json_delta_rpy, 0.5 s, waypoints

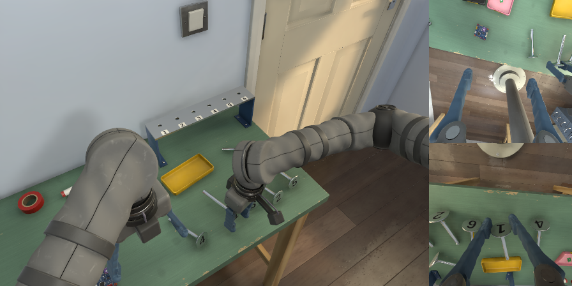R 491 -116 45, 11 1 -99, 2 100 1, 38. L 519 124 216, 0 0 -100, -21 -98 0, 124. Camera 262 241 786, 44 -51 -74, -75 -66 1

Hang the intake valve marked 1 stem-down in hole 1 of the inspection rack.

{"right": {"position": {"x": 59.5, "y": -8.0, "z": 97.2}, "rotation": {"roll": -17.5, "pitch": -14.1, "yaw": 45.0}, "grip": 0.23}, "left": {"position": {"x": -0.2, "y": -0.1, "z": 0.0}}}
